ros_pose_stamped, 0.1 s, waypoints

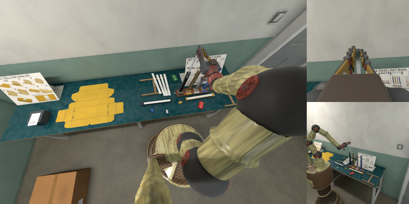R 571 -212 1273, 100 1 2, 1 -100 -3, 14. Base. Head -9 64. Camera 35 180 1724, 43 -7 -90, -15 -99 0
pose: {position: {x: 0.5710, y: -0.2116, z: 1.2732}, orientation: {x: -0.699, y: 0.008, z: -0.715, w: 0.012}}
gripper: {position: 0.0142}
base: {forward: 0.0000, left: 0.0000, turn_left: 0.000}
head: {pan: -0.151, tilt: 1.121}

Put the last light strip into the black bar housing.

pose: {position: {x: 0.5721, y: -0.2133, z: 1.2379}, orientation: {x: -0.689, y: -0.007, z: -0.725, w: 0.003}}
gripper: {position: 0.0074}
base: {forward: 0.0004, left: 0.0010, turn_left: 0.000}
head: {pan: -0.141, tilt: 1.122}
